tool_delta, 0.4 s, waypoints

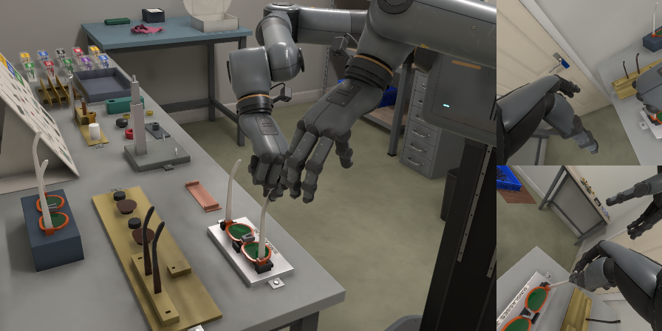R 41 437 746, -14 99 -9, 46 -2 -89, 0, tips 24 41 124, 24 57 124, 6 41 65, -13 38 59. L 109 326 616, 0 100 0, 76 0 65, 96, tips 17 13 122, 29 -106 123, 6 -107 125, -18 -107 121. Camera 618, 1 46 89, 100 -2 0

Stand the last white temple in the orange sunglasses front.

R501500506t501517493i499486494m500500500r500500501 L500500500
